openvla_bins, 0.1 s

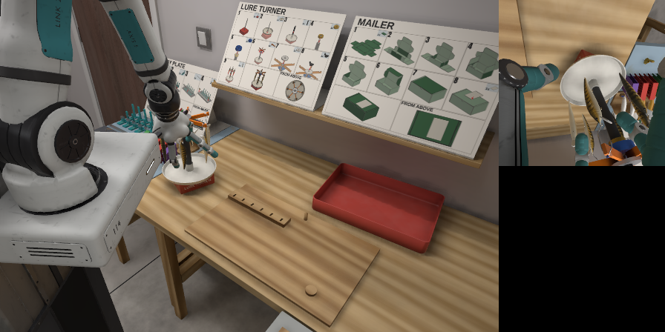R -216 -49 1016, -2 58 82, -8 -82 57, 90, tips 0 -53 146, 113 -36 129, 31 43 147, -31 43 146, -112 -36 130. Base. Camera 1561, -1 -83 -56

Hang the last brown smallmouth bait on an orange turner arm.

129 122 124 128 128 128 146 128 128 128 128 128 128 128 128 128 128 128 128 128 128 128 128 128 128
